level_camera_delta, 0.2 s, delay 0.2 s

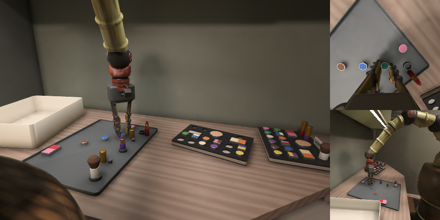R -158 316 710, 0 100 0, 86 0 51, 24. Base. Camera 350, 1 31 95, 100 -2 0

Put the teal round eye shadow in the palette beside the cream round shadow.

R521440495500505500492 B500500500
